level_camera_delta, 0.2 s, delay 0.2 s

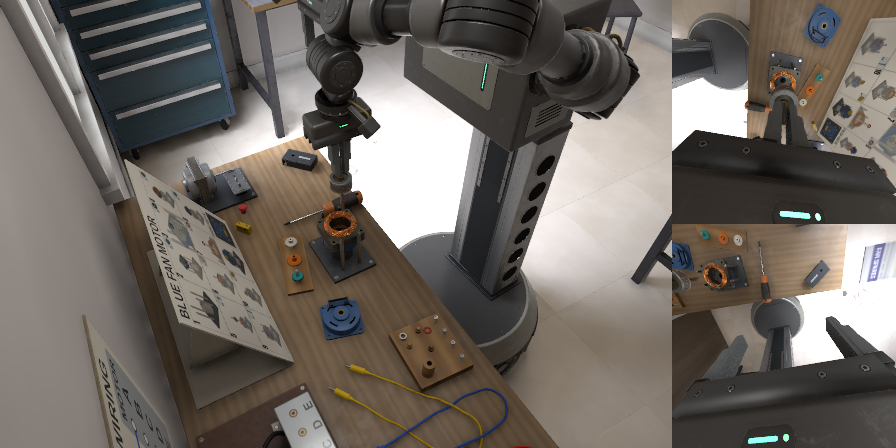R -48 519 951, 0 100 0, -53 0 85, 110. L -23 621 717, 0 100 -1, -90 0 -43, 7. Base. Camera 895, -4 74 68, 100 5 0

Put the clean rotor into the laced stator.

R500500499 L493578514501500500499
